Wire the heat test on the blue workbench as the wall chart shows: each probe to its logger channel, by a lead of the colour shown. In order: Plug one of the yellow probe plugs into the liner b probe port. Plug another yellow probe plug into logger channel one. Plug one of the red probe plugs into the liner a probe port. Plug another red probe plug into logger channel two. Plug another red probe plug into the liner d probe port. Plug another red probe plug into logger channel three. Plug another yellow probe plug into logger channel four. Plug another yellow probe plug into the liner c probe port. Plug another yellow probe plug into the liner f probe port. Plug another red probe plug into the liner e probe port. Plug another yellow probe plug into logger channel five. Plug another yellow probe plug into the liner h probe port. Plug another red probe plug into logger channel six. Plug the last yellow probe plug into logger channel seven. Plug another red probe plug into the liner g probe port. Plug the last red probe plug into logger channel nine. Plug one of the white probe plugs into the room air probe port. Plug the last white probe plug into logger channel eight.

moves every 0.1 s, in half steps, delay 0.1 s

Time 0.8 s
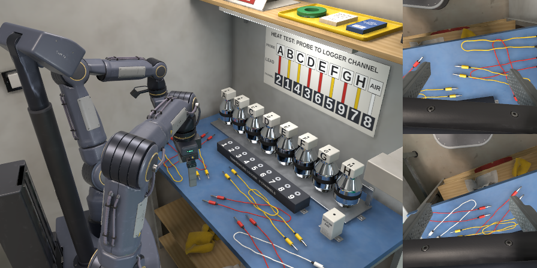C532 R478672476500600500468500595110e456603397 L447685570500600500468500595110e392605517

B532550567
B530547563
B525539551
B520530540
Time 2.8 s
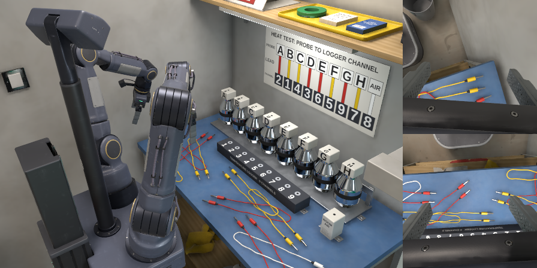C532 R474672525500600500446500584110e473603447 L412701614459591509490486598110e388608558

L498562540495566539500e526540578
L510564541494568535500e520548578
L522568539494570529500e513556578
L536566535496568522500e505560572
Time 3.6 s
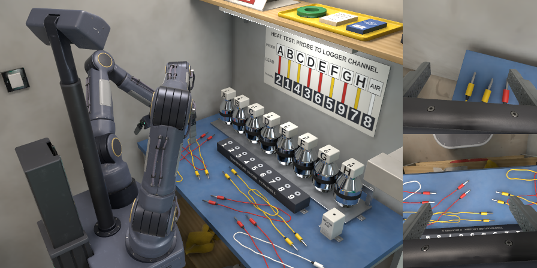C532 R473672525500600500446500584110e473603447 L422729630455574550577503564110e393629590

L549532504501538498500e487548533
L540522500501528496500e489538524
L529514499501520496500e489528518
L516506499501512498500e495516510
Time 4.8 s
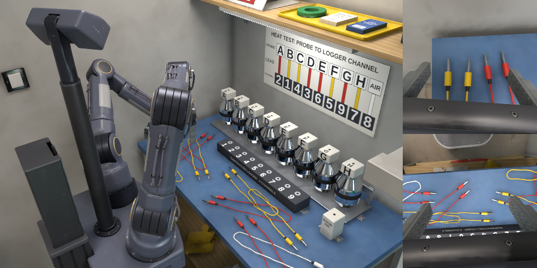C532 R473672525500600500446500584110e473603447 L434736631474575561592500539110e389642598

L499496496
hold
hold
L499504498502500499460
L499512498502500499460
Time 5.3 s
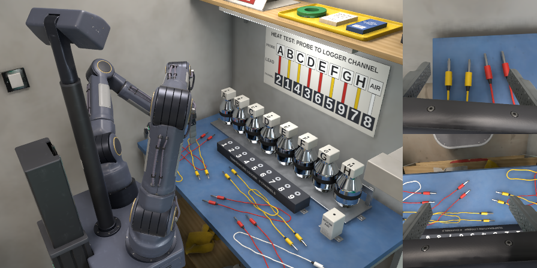C532 R473672525500600500446500584110e473603447 L433736631474574561592500539110e389641598

L499520498500500500460
L499524498
L499526498500498500460
L499526498500498500460
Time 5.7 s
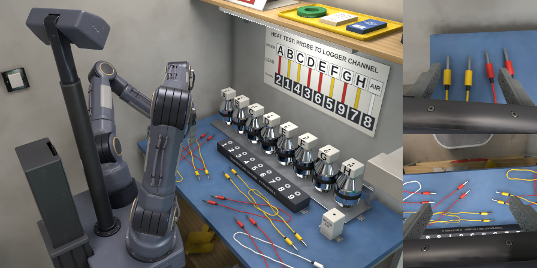C532 R473672525500600500446500584110e473603447 L433741631474574561592500539075e390644600

L499526498502500499460
L499526498502500499472
L499528498e504530513
L499528498500498500500
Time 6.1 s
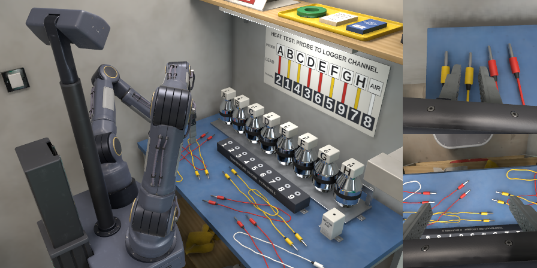C532 R473672525500600500446500584110e473603447 L433747631473574562592500540025e392649603

L499522498
L499516498
L499508498
hold
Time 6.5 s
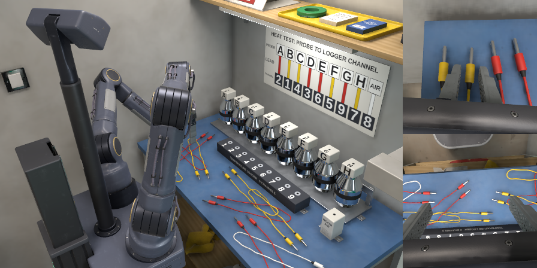C532 R473672525500600500446500584110e473603447 L433752632473574561591500541025e393654605

hold
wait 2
L499502498
L499504498
L499506498
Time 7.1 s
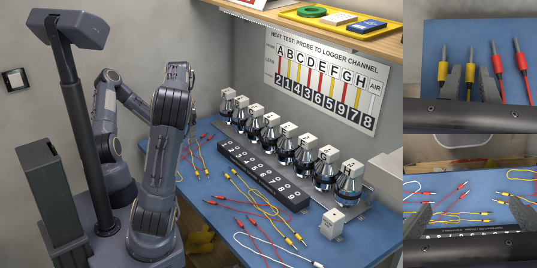C532 R473672525500600500446500584110e473603447 L433752632473574561591500541025e394655605

L499506498
L499506498
L499504498
L499504496
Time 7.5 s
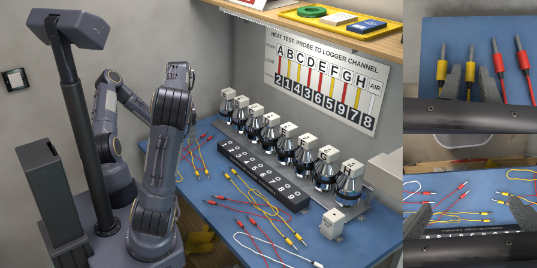C532 R473672525500600500446500584110e473603447 L433754632473574561591500541025e394656606

L499504496
L499498498
hold
hold
hold
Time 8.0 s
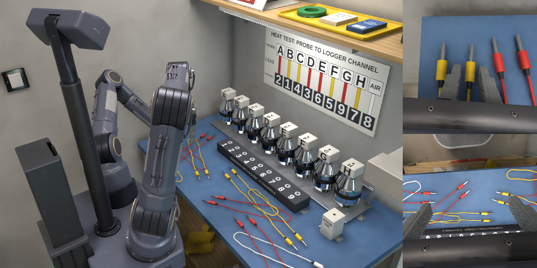C532 R473672525500600500446500584110e473603447 L433754632473574561591500541025e394656606

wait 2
L499498496
L499496496500502500475
hold
L499496498500500500500
hold
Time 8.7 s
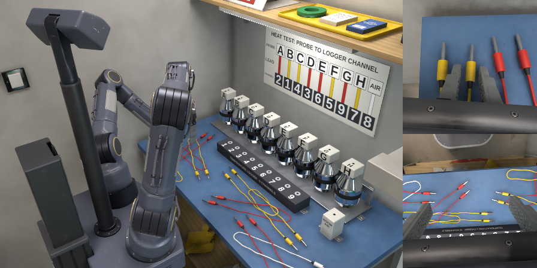C532 R473672525500600500446500584110e473603447 L433754631473574562592500540025e394656606

hold
hold
hold
hold
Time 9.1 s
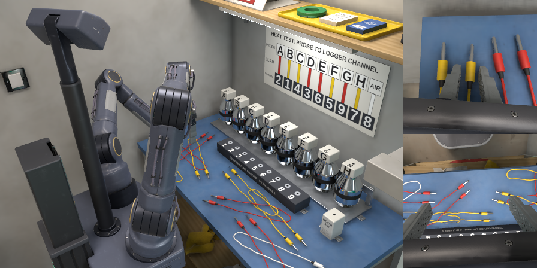C532 R473672525500600500446500584110e473603447 L433754631473574561592500540024e394656606

hold
hold
hold
hold
L499486496495496497500
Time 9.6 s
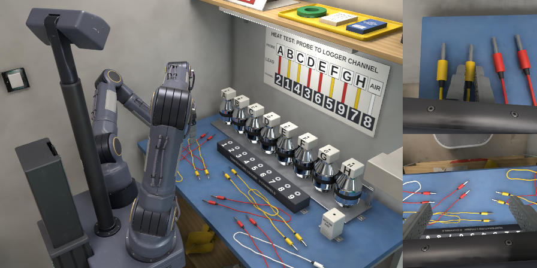C532 R473672525500600500446500584110e473603447 L433754631473574561592500540013e394656606

L499468496491490497500
L501444498486482494500
L508428500482476489500e475448474
L527416500476468484500e480454475
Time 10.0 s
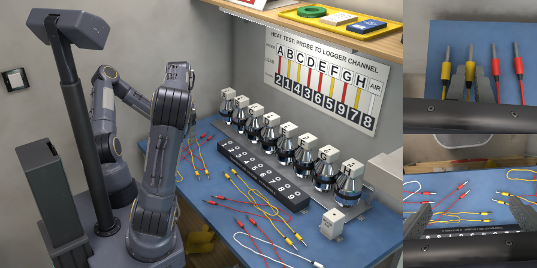C532 R473672525500600500446500584110e473603447 L434746631471580552587500549013e392650603

L548416500473464481500e497472484
L573416499472462477500e515488495
L587416498473460475500e528500502
L594420499475460472500e533508507
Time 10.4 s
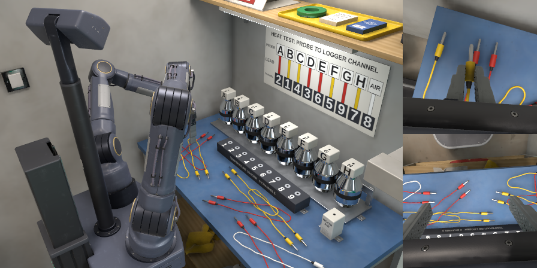C532 R473672525500600500446500584110e473603447 L446728632473592528571500570013e391643599

L594422499476460470500e536512508
L594418499480458468500e536510508
L592418499481458466500
L592420499483460465500
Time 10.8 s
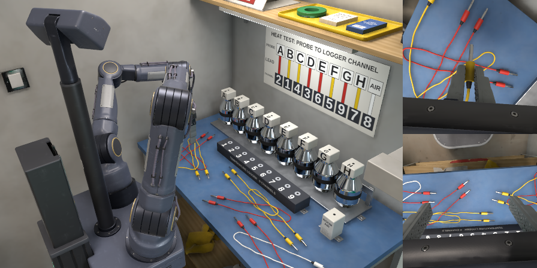C532 R473672525500600500446500584110e473603447 L466711632490599505546500589013e398645601

L590426500487460464500
L590436506491460463500
L590446512493458462500
L589458519497458461500e520514504
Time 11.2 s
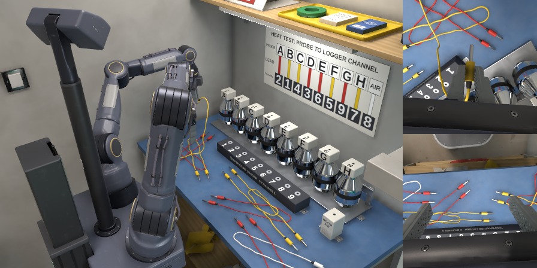C532 R473672525500600500446500584110e473603447 L485696634516599497518500598013e405645601

L586466522498460461500
L585470524501460462500
L587470524505460461500
L587470524509458462500
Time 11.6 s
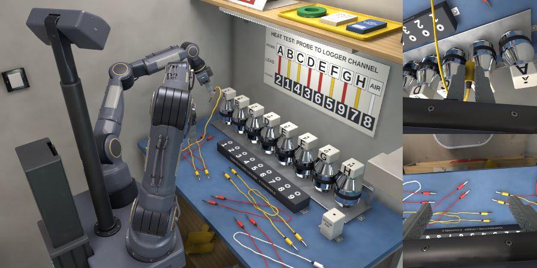C532 R473672525500600500446500584110e473603447 L504689639542590504488501599013e409647601

L585472524512458463500
L581476525513462467500e528500496
L579486526514466471500e536506495
L574502530513474475500
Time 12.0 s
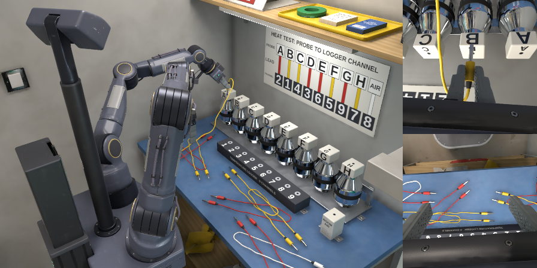C532 R473672525500600500446500584110e473603447 L520685644558578523462501593013e414646600

L566516530511482482500
L550526527508488491500
L535528519505492494500
L518522511503496497500
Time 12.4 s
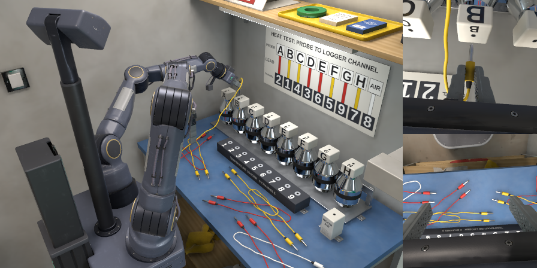C532 R473672525500600500446500584110e473603447 L535688651563568538448501586013e424650599

L505514503
hold
hold
hold
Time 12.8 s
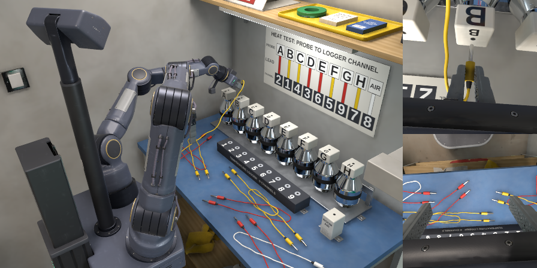C532 R473672525500600500446500584110e473603447 L537691652564567539447501585013e427653599

hold
hold
L499502496
L498508499
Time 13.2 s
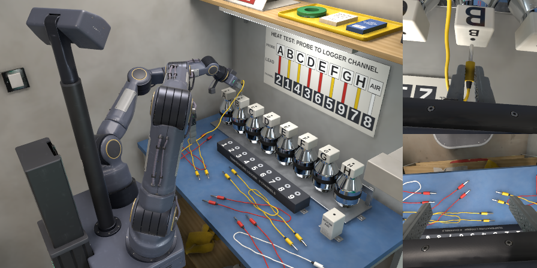C532 R473672525500600500446500584110e473603447 L537691652564567539447500585013e427653599

L498510499
L499510498
L501508496
L499508496
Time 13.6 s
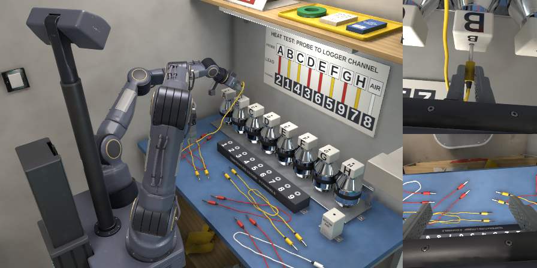C532 R473672525500600500446500584110e473603447 L536693652563567539447500585013e427653600

L499508498
L499510496
L499510496
L497508497
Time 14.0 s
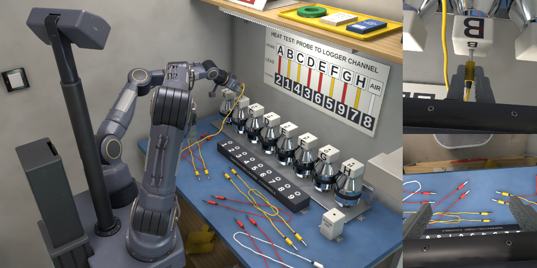C532 R473672525500600500446500584110e473603447 L537696652564567539447500585013e427654600

L497512497
L499514496
L499518496
L497514497
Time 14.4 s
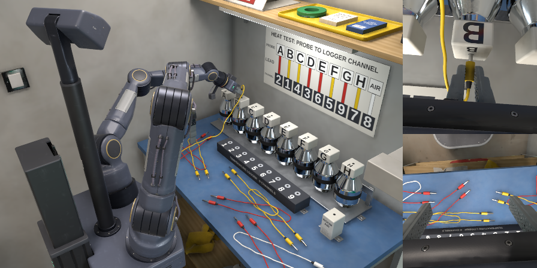C532 R473672525500600500446500584110e473603447 L537698652564566539447500585013e426654600

L497516497
L497520497
L499524496
L499528496
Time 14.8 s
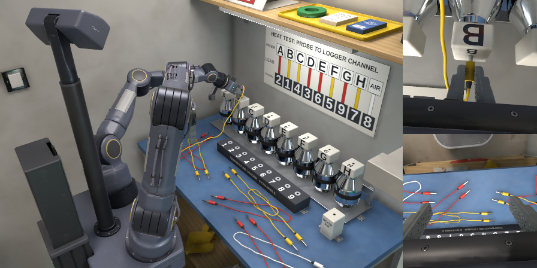C532 R473672525500600500446500584110e473603447 L536698652565565540447500585013e426654600

L497532497
L497536497e502522508
L497530497
L497526497
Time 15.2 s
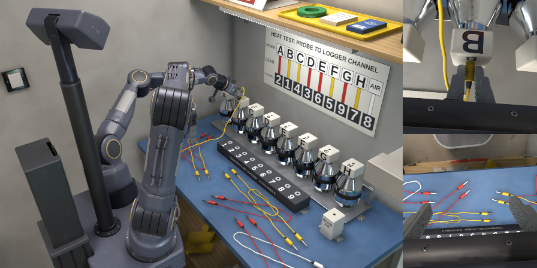C532 R474673525500600500446500584110e473603447 L537701652565565540447500585013e426656601

L497528497
hold
hold
hold
L499514496499500502512
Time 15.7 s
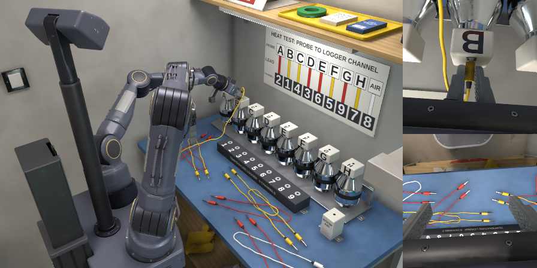C532 R473672524500600500446500584110e473603447 L537701652565564540447500585013e426656601

L496500495500500500500
L491490490
L481476485
L462454472
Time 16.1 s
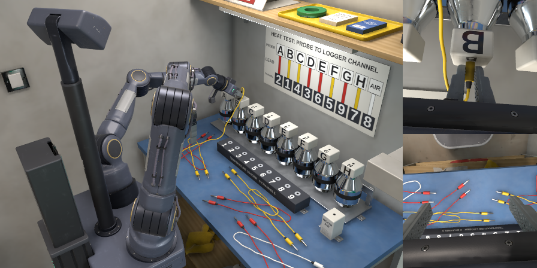C532 R474673525500600500446500584110e473603447 L536701652565564540447500585015e425655601

L446442466499500502500
L437458465494504508500
L429480465490510516500
L414508466485518527500e445492504
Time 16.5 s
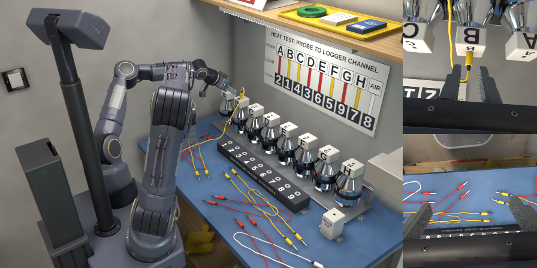C532 R473672525500600500446500584110e473603447 L524691645564567537449500586025e414645599

L405534464482522537500e455508510
L397548464480526544503e463510509
L397552463480528546500e475506506
L397552463483526547500e482506503
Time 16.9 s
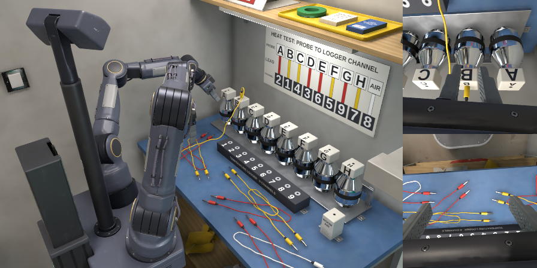C532 R473672525500600500446500584110e473603447 L504699638547586519464500593025e404644600

L397552463485526548500e488504502
L395552463488526550500e494502502
L395552463490526549500
L395552463492526550500
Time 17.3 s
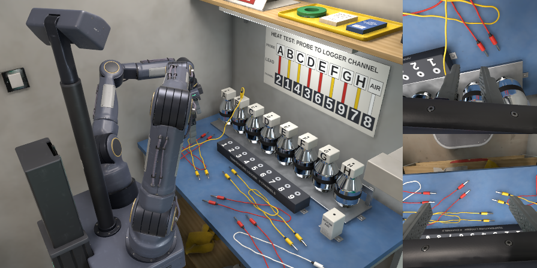C532 R473672525500600500446500584110e473603447 L482710631517599504482499598028e400644600

L393552464495528552503
L395552463497528551500e502502501
L395552465499526551504e503506503
L395552465503526549500e507504502
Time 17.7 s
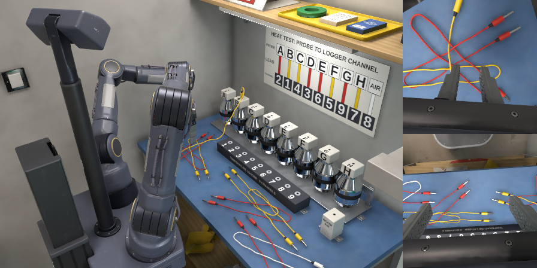C532 R473672525500600500446500584110e473603447 L459721624481598501502499600028e399643599

L399552464504526549500e511504503
L408554465506524546500e519512507
L427554474507522542500e529524512
L455558482506518534500e539538517
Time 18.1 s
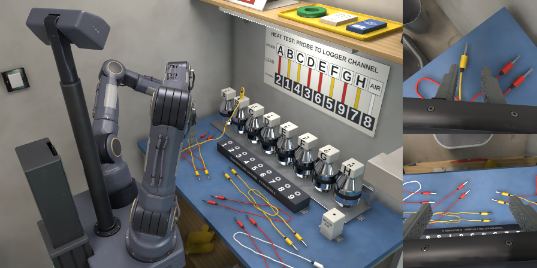C532 R473672525500600500446500584110e473603447 L439733617449586511520500598032e401644600

L481556491508514525500e548548519
L494544495505510517500
L499528496503506510500
L499514496502502506500
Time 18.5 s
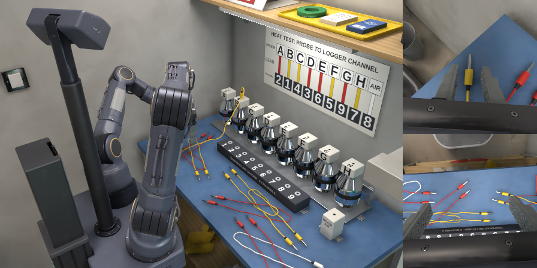C532 R474672525500600500446500584110e473603447 L435744616437575519529500596032e409652603

hold
hold
hold
L499510498499498498496
L500524500499496498493
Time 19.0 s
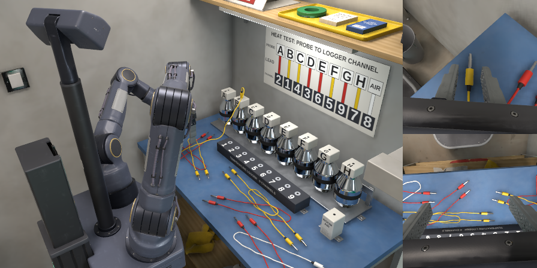C532 R473672525500600500446500584110e473603447 L435745616436574520530500595032e411654604

L500532500500496500500
L501532498502496499500
L501524498
L499516498
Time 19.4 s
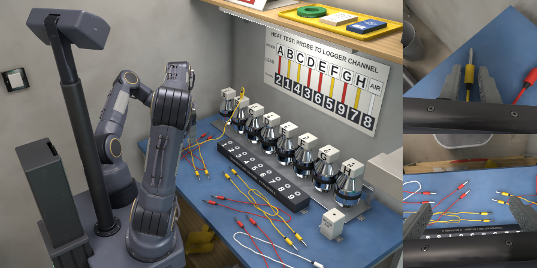C532 R473672525500600500446500584110e473603447 L435752616436574518527500596025e412658605

L499508498
hold
hold
L501498498500500500475
hold
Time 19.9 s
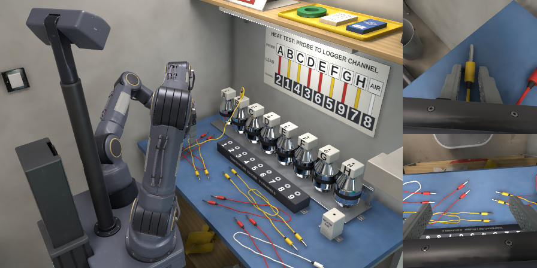C532 R473672525500600500446500584110e473603447 L435754616436575518527500596025e413660606

hold
hold
hold
hold
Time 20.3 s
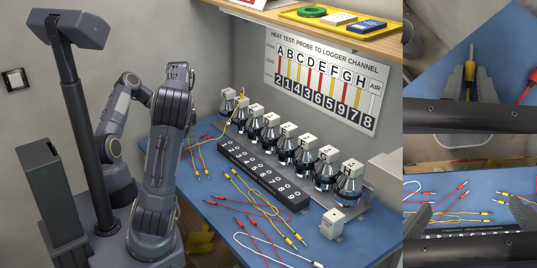C532 R473672525500600500446500584110e473603447 L435754616436574518527500596014e413660606

hold
hold
hold
L499486498499498496500e485494500
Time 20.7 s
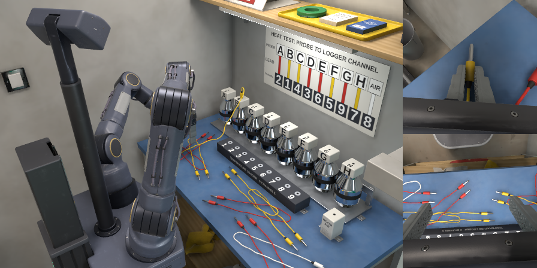C532 R473672525500600500446500584110e473603447 L435754616436574518527500596012e413660606

L499470498498496492500e474480497
L499450498497492484500e462460491
L506432498495488478500e451444484
L524422497494486473500e452442479
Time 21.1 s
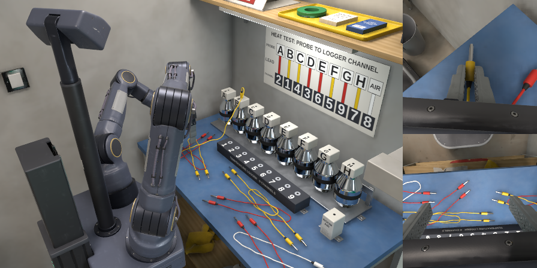C532 R473672525500600500446500584110e473603447 L435748616440579515524500597012e408655605

L549420496494482466500e462450478
L574422494495480462500e473462481
L591424495495478457500
L601424494497476455500
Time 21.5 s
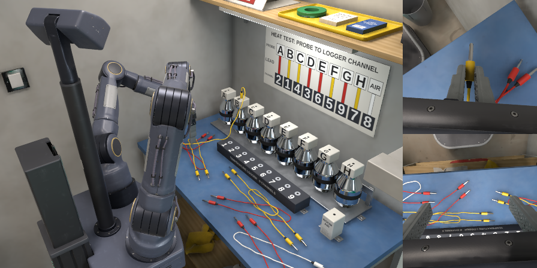C532 R473672525500600500446500584110e473603447 L445732615459591505511499599012e399644600

L605422493499476454500
L602424492501478456500
L603424494502478453500e495486489
L603424494504476453500e495488491
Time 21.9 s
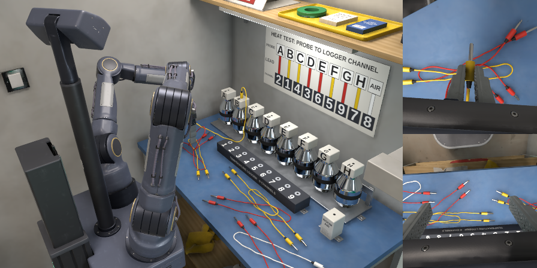C532 R473672525500600500446500584110e473603447 L467716615491600500494500600012e398639597

L599426495507476456500e501486491
L601436494509476455500e506486492
L601456496511476455500e510492493
L599490501515476454500e516500499
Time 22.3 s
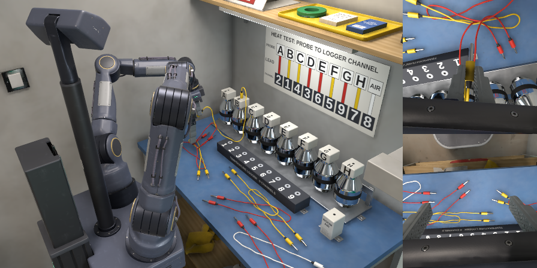C532 R473672525500600500446500584110e473603447 L489701614523597506476500597012e399636595

L594522505518478457500
L592544506518478457500
L585556505517478459500
L566562503517482466500e555514502
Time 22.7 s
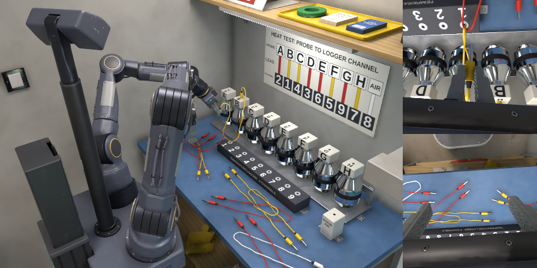C532 R473672525500600500446500584110e473603447 L510704615550583523459499591012e404636595

L546568499515486473500e550524508
L521574494511490482500
L502574493507494489500
L494566495506496492500
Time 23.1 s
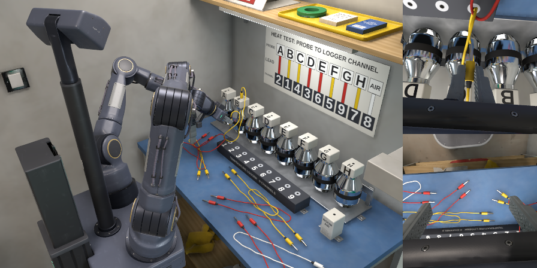C532 R473672525500600500446500584110e473603447 L521717616562569537449500586012e415640596

L495550497
L498532494501498498500
L497518497
hold
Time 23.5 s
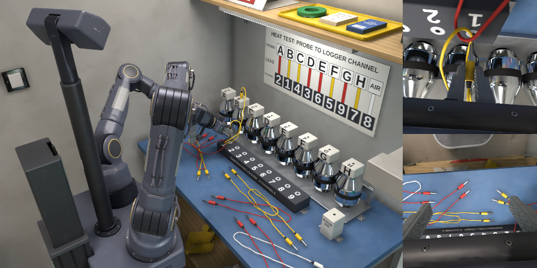C532 R473672525500600500446500584110e473603447 L520729615564565540447500585012e416649601

hold
L499498498
hold
hold
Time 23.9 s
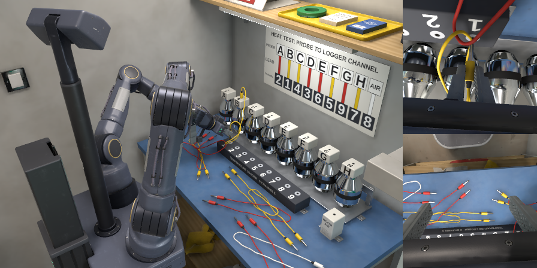C532 R473672525500600500446500584110e473603447 L520730615564565540447500585012e416650601

hold
L503498491
L508500485
L508504485
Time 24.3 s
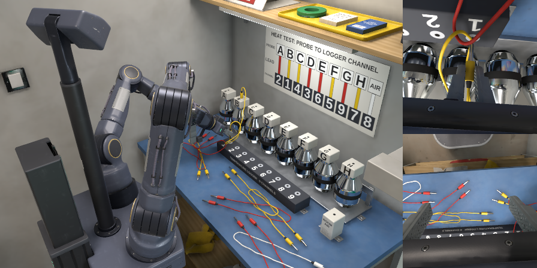C532 R473672525500600500446500584110e473603447 L520730615564565540447500585012e416650601

L504510493
L497508503
L490502514
L487498519
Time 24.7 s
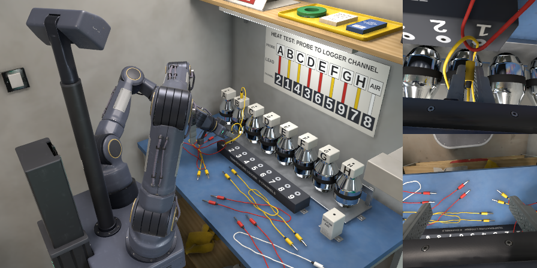C532 R473672525500600500446500584110e473603447 L521732614564565540447500585012e418652602

L487498519
L485500519
L487498519
L488496516
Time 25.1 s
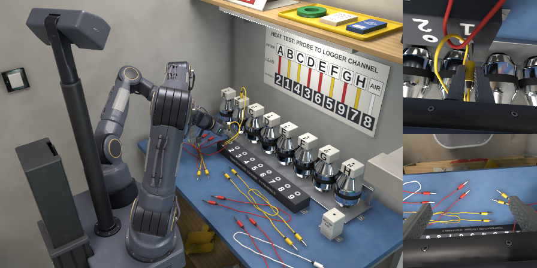C532 R473672525500600500446500584110e473603447 L518732618564565540447500585012e415652602

L491494511
L498490501
L505486488
L510488478
